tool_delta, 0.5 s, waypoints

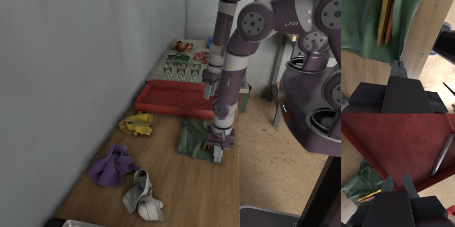R 170 539 983, -11 99 3, 62 5 78, 32. L 163 618 647, 0 100 0, 98 1 -22, 2. Base. Camera 1419, -1 55 84, 100 2 0

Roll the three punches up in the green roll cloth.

R545518498514508514500 L500500499500500500498 B500500500
